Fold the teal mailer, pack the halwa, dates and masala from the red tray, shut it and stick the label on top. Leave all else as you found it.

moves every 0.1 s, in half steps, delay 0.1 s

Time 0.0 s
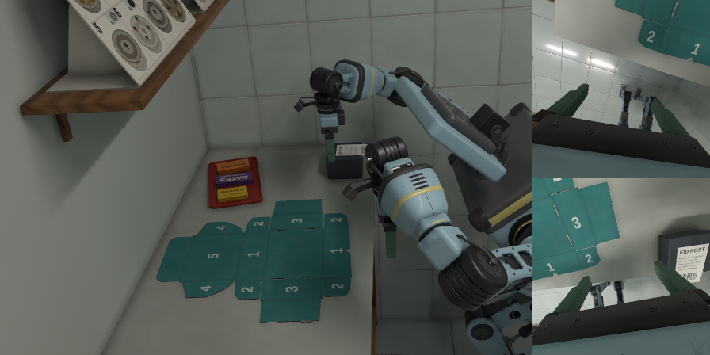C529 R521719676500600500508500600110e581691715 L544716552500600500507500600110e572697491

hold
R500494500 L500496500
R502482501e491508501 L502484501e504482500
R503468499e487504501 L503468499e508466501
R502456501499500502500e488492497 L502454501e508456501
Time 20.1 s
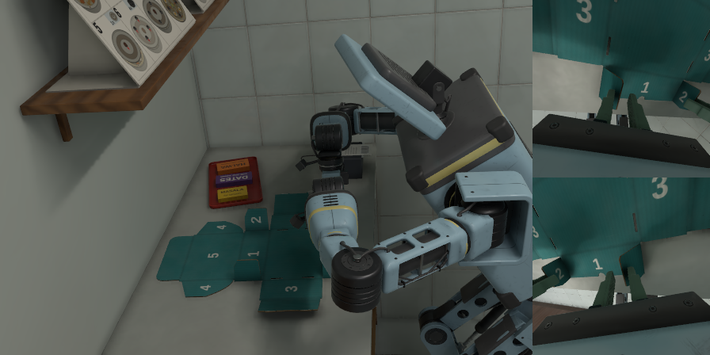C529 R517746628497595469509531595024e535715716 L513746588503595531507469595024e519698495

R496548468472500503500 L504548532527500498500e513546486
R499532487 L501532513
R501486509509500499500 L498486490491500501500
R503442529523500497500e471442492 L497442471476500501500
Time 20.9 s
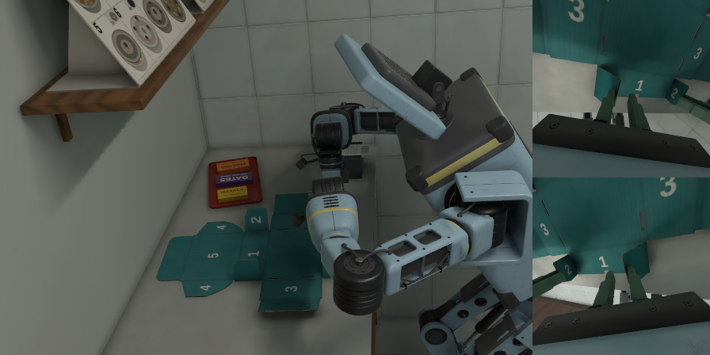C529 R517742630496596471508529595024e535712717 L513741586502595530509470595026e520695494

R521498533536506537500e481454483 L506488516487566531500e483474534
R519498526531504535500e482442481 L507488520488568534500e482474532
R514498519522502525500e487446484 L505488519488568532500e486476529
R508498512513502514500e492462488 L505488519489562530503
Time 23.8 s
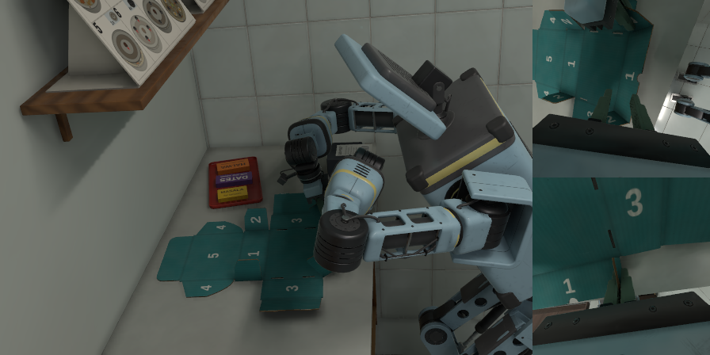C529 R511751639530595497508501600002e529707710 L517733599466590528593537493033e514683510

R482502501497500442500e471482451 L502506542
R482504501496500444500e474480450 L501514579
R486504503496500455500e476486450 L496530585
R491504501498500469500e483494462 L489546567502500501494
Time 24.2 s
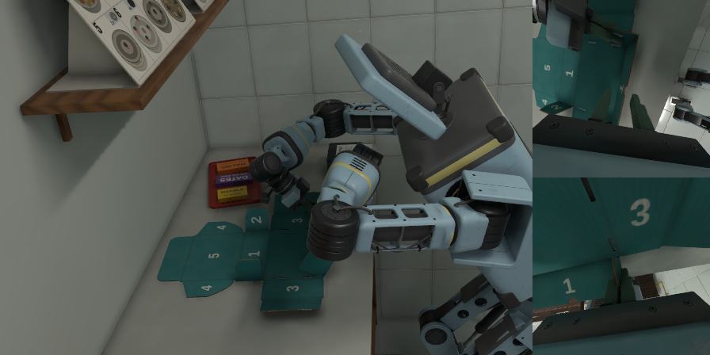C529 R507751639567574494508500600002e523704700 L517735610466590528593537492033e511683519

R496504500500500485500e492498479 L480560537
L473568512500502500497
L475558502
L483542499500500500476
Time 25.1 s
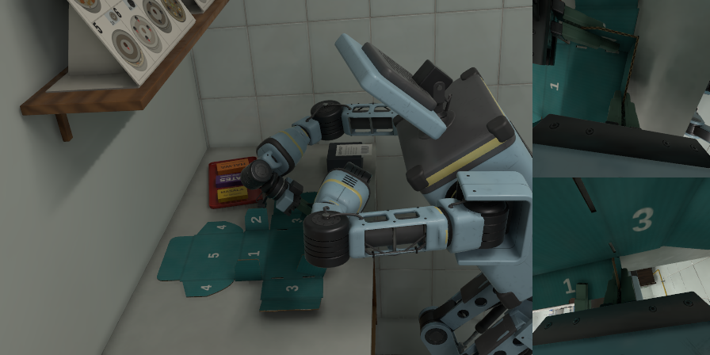C529 R506751640574567493509500600002e521703695 L510751617466590528592538493002e508694528

R500502500500500500520
hold
hold
hold
R487488501501498518500
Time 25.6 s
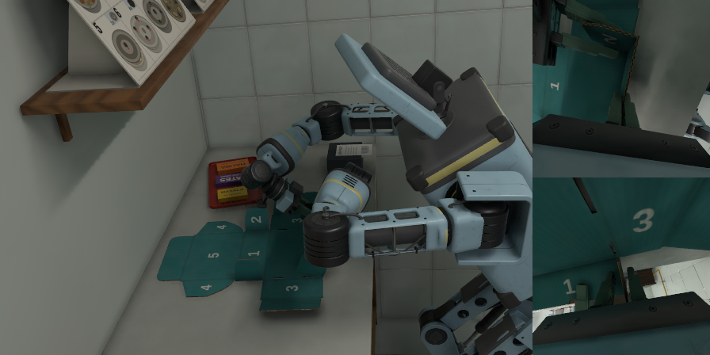C529 R506751639574567493509500600022e521703695 L510752617465589529592538493002e508694528

R462468503505500550500
R443452506504498571506
R437452506501490574500e519430532
R437464506496472559514e512448514 L498502499499500491500
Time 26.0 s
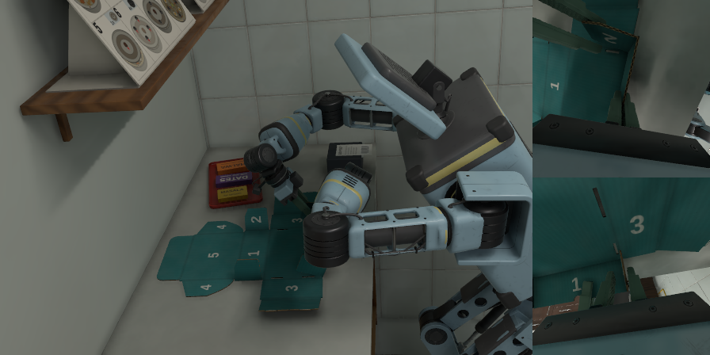C529 R499745640550587496508500600026e523694699 L510752617465589529592538493002e507694528

R440480507489446537500e504478502 L494502499497500477500
R443492506486426522513e493498486 L489502500497500466500
R443496506487420516500e493502486 L489502500496500463500
R442498503487420516513e493504486 L489502500496500463500
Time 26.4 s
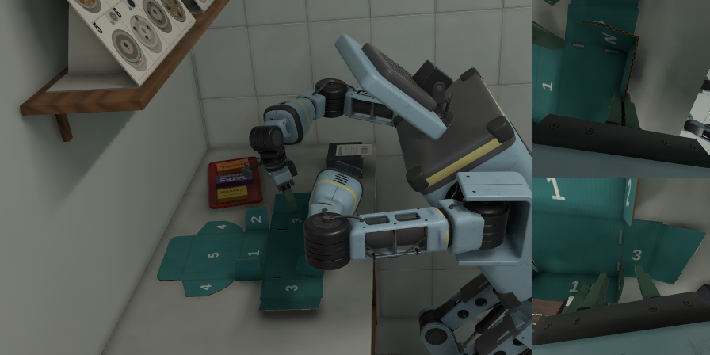C529 R485740642518598501464506593053e524688700 L509751617481594528597522492002e508695526

R444500504485420515500e495506491 L489504500496500463500
R444498504485418515512 L491504501497500472500
R444498504487418516500
R446498503487424516509
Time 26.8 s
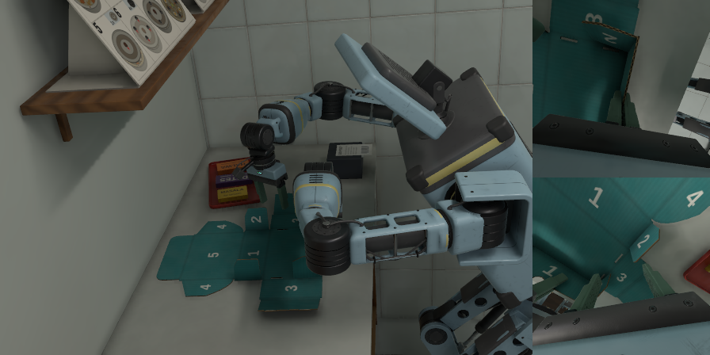C529 R474739643508600499422507562078e523689698 L507751617501597526600502492002e508697526

R453496504487434514500
R464500502491448511503 L502504501499500497500
R476500501494466508500
R487500501498482506500e497496497
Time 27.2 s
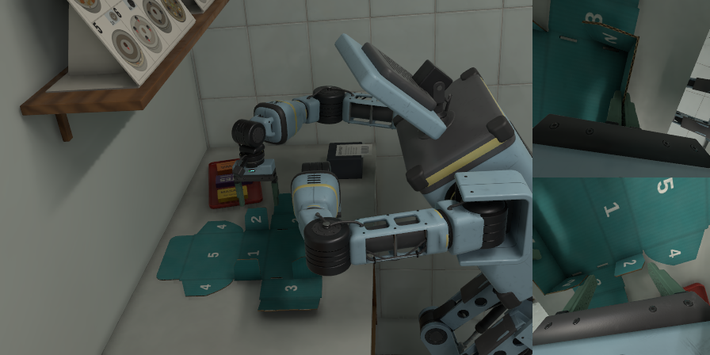C529 R464739643501600493401502517090e522691697 L507751617501597526600501492002e508697526

R496500500499492502500e502492501
hold
hold
hold
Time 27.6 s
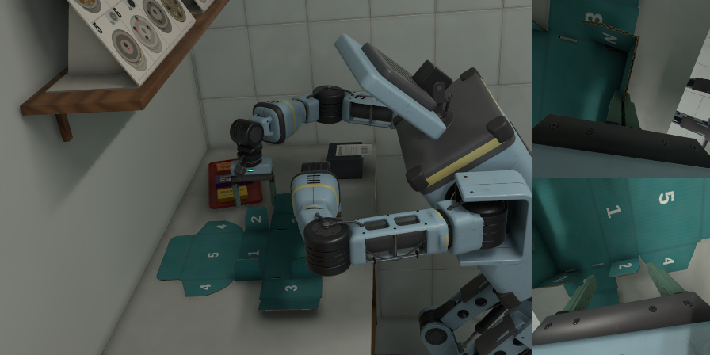C529 R463738643499600491400500508090e522691697 L507751617501597526600501492002e508697526

hold
R498526504
R499552508500502500500
R502562510
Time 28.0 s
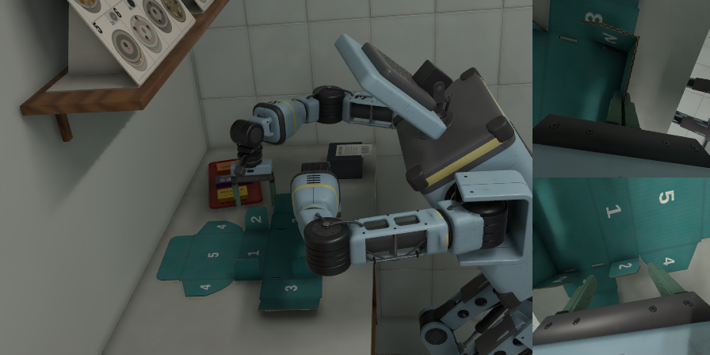C529 R463742644499600491400500508090e522694698 L507751617501597526600501492002e508697526

R507554509
R516528503
R524500499
R534482497
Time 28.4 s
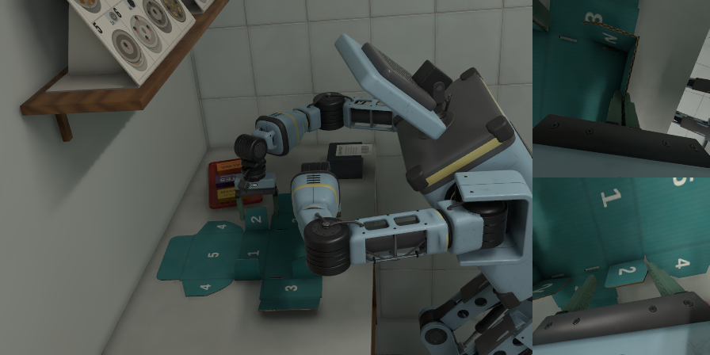C529 R464751645499600491400500509090e523697700 L507751617502597526600501492002e508697526

R543478497499500502496
R547478496501500507500e517480531
R552480496502500512488 L494504499
R557486494501498509500
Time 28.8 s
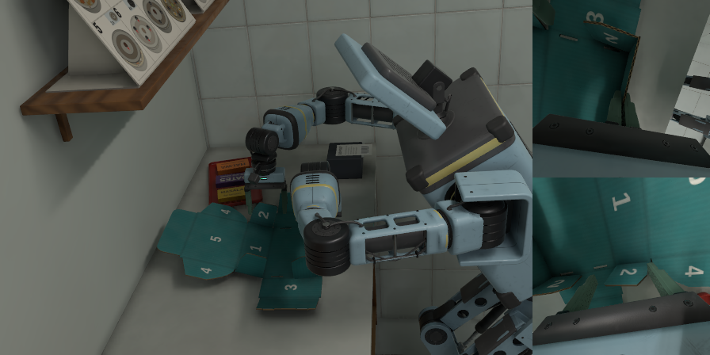C529 R471746645493599492401494510088e526694706 L508751617504597526599499489003e508698527

R563496494500498500492
R565502495500500489500
R563510496500500480500
R549516497499500478500
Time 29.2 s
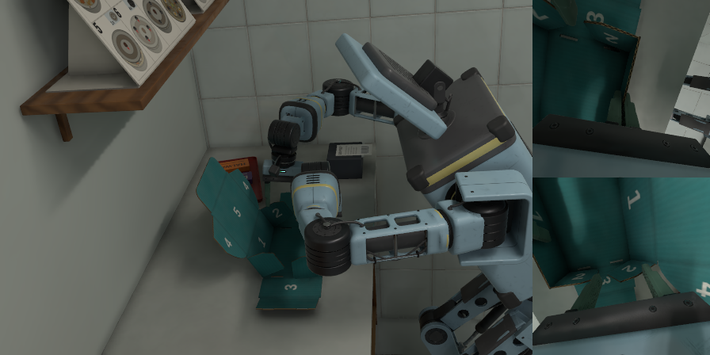C529 R483742643488599492401488509070e530692712 L508751617504597526599499489003e508698527

R536518498499500482500
R520516500501500487500
hold
hold
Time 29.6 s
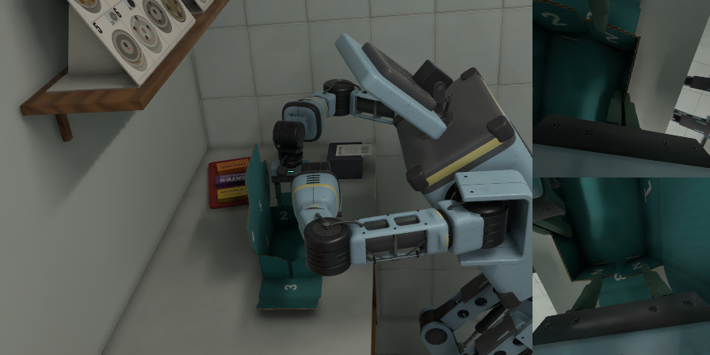C529 R490743643497600492400497509069e531693713 L508751617503597526599499490003e508698527

L492504499499496502519
hold
hold
hold
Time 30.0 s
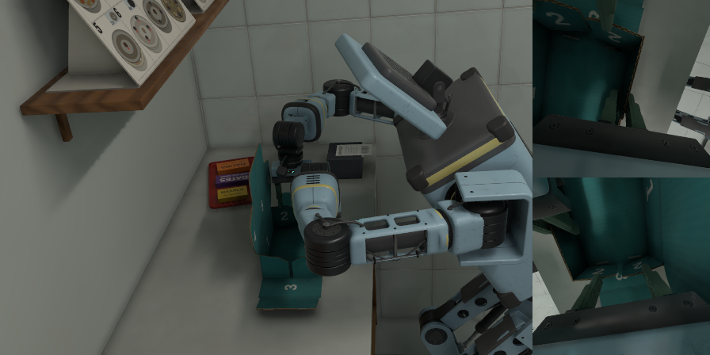C529 R490743643498600492400499509070e531693713 L507751617502597526600500491021e508698526

L500492500
L499460502
L496428498501496498500
L489422476500480496503e507454479
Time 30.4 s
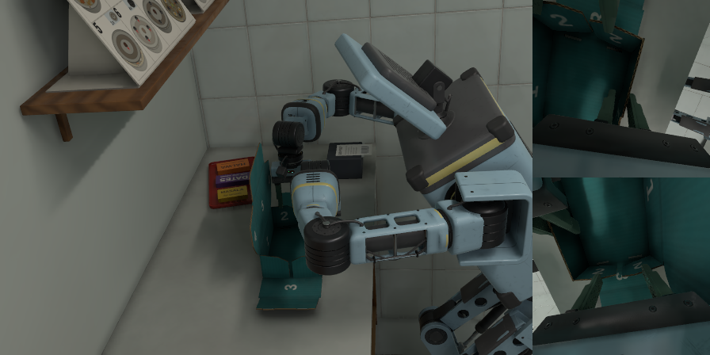C529 R490743643498600492400499509070e531693713 L507748617502597526600500492022e508696527

Re500498500 L480436446498460488500e513462449
L472454418498440484500e521472426
R503512499 L467470399498428480500
L464486387501428478500
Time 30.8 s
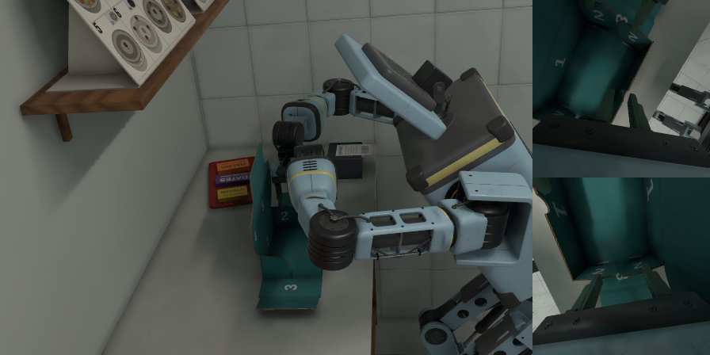C529 R490743643498600492400499509070e531692713 L503734607502597526598493519025e510688517

L462500381503432477496
L459514378506436476500e556516395
L459522378508440477497
L459528378508442477500
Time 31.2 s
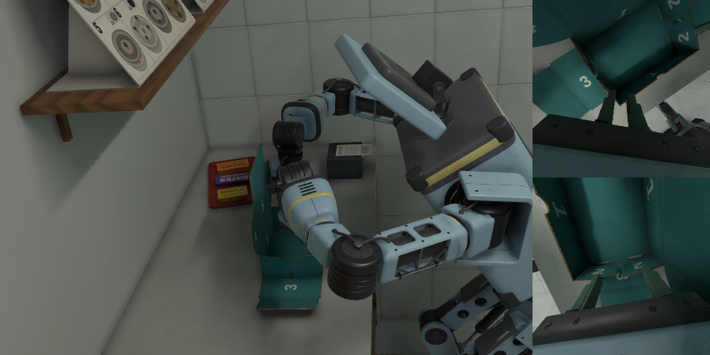C529 R490743643498600492400499509070e531692713 L495733582504595529573477564021e520690494

L459530378508442477500
L457528377507442479500
L457530382507444479496e558516446
L465546404507454483500e544514462
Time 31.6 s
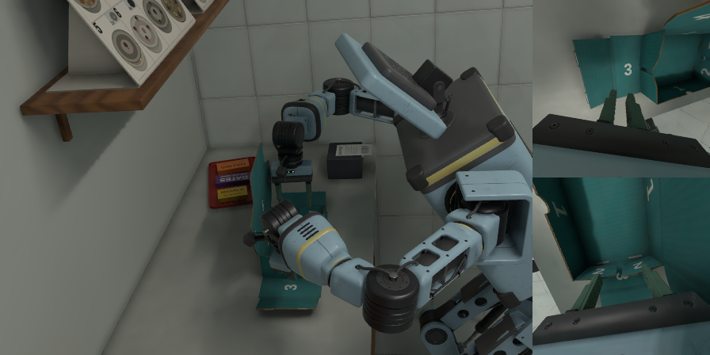C529 R490743643498600492400499509070e531692713 L487739555505593537534463586018e534696477

L475560433505468489500
L488568467501484494500
L497564492
L498546504500500500500
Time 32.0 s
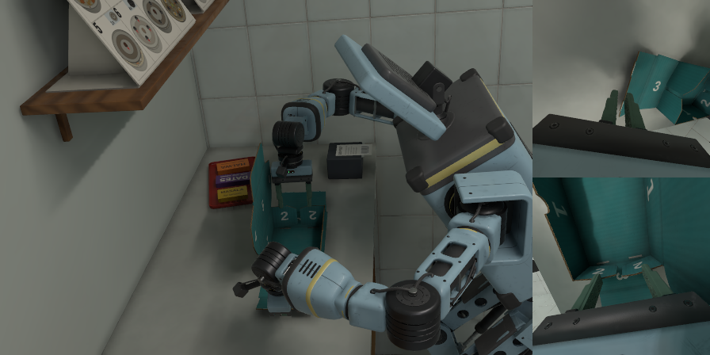C529 R490743643498600492400499509070e531692713 L481750539504591542508458590014e541700472

L498528504
L499514502
hold
hold
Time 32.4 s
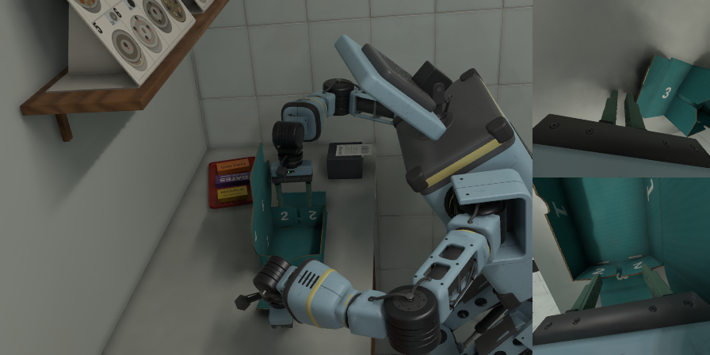C529 R490743643498600492400499509070e531692713 L481757540504591542508458590014e541703472

hold
L496488524500504500500
L493476547500508500500
L497468558
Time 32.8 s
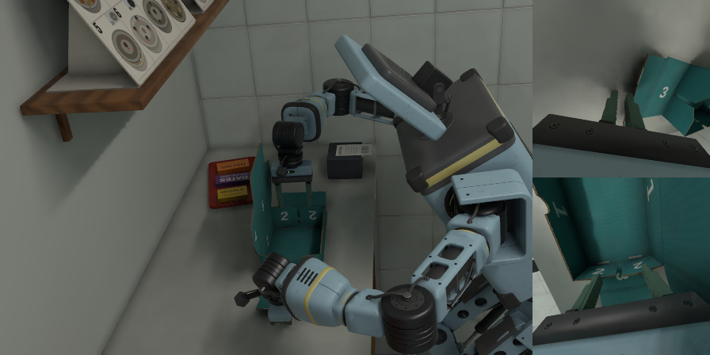C529 R490742643498600492400499509069e531692713 L481756543504591542509458590013e540703473

L503466558500502500507e473482523
L506468561
L508474569503500499524
L509468571510500498500
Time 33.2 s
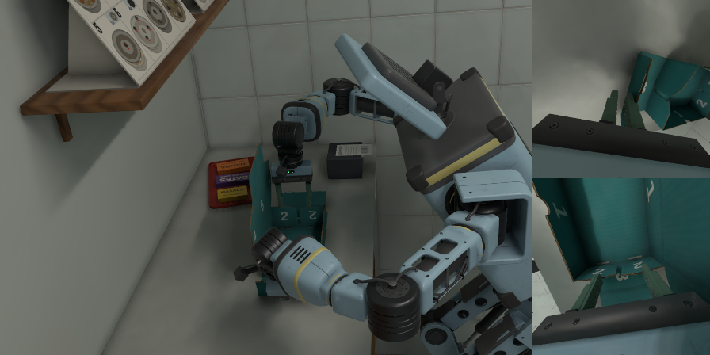C529 R490743643498600492400499509070e531692713 L481749556505591542511458590013e533700478

L508458573516500498540
L509462576518500499533
L509472580519500497528e476498527
L509488576512500497500e474498530
